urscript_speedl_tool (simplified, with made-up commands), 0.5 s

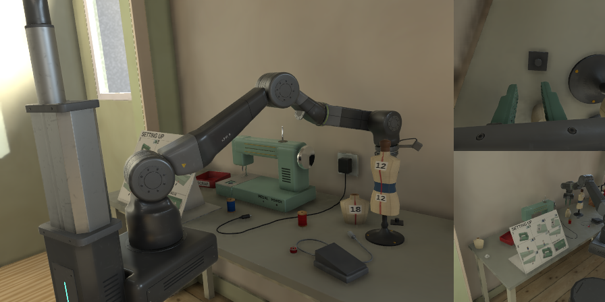R 491 422 1169, 6 100 -2, -27 0 -96, 30. Base. Camera 524, -2 21 98, 100 8 0

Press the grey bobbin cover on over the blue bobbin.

speedl(in_tool([0.028, 0.026, 0.056, -0.03, 0.01, 0.28]), a=5)
rq_move(185)
set_base([0.000, 0.000, 0.000])
